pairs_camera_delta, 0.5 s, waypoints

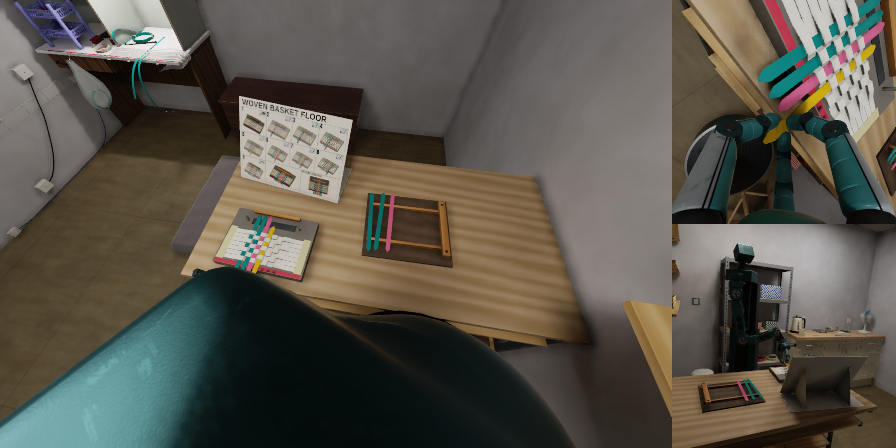R -268 187 735, 11 2 99, 94 -33 -10, 13, tips 0 -15 152, 10 6 151, -15 8 152. Base. Head 44 58. Camera 766, 0 -53 -85

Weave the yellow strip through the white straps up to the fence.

position x=+0 y=+0 z=+0 grip=+5 thumb thumb_x=+0 thumb_y=-2 thumb_z=+0 index index_x=+2 index_y=+1 index_z=+0 middle middle_x=-3 middle_y=+1 middle_z=+0 | base forward=+0 left=+0 turn_left=+0.0
